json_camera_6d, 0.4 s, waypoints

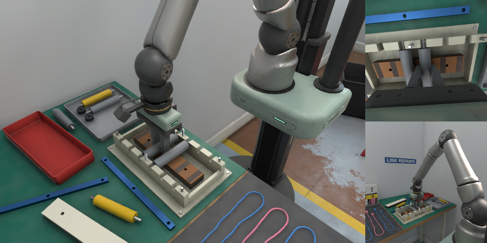R -55 60 701, 1 77 64, -69 -46 56, 23. Base. Camera 539, -1 -77 -64
{"arm": {"position": [-0.055, 0.060, 0.701], "rotation": [-0.723, 0.451, -0.523, -0.691, -0.459, 0.558], "gripper": 0.023}, "base": [0.000, 0.000, 0.000]}

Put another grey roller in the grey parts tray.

{"arm": {"position": [-0.059, 0.028, 0.679], "rotation": [-0.723, 0.450, -0.524, -0.691, -0.459, 0.558], "gripper": 0.000}, "base": [0.000, 0.000, 0.000]}
